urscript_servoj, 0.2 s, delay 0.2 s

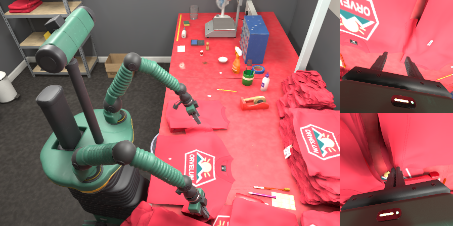R joints 17 50 18 92 -45 18 39, 648 -247 72, 41 -5 -91, 11 99 0, 3. L joints 10 24 -4 113 7 19 -7, 552 311 181, 40 9 -91, -21 98 0, 55. Torso joints 633. Base. Camera 633 -819 1275, -16 72 -68, 98 18 -5
servoj([0.3031, 0.8802, 0.3157, 1.6123, -0.7888, 0.3223, 0.6747]) # right
rq_move(249) # right
servoj([0.1743, 0.4160, -0.0702, 1.9710, 0.1141, 0.3345, -0.1179]) # left
rq_move(126) # left
set_torso([0.633])
set_base([0.000, 0.000, 0.0000])

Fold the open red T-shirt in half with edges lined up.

servoj([0.4162, 0.7477, 0.4338, 1.6172, -0.7479, 0.3901, 0.5747]) # right
rq_move(248) # right
servoj([0.1736, 0.4176, -0.0704, 1.9707, 0.1139, 0.3331, -0.1173]) # left
set_base([0.000, 0.000, 0.0001])
